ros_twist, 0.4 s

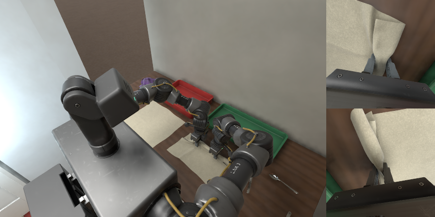R 546 -66 833, 0 0 -100, -100 -1 0, 15. L 544 65 833, 0 0 -100, 100 1 0, 29. Base. Camera 8 -310 1755, 45 58 -68, 73 -67 -9

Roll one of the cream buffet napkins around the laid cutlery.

right_twist: {linear: {x: 0.000, y: 0.001, z: 0.003}, angular: {x: 0.01, y: 0.01, z: 0.00}}
right_gripper: {position: 0.010}
left_twist: {linear: {x: 0.003, y: 0.000, z: 0.000}, angular: {x: 0.00, y: 0.00, z: 0.00}}
left_gripper: {position: 0.026}
cmd_vel: {linear: {x: 0.000, y: 0.000}, angular: {z: 0.000}}
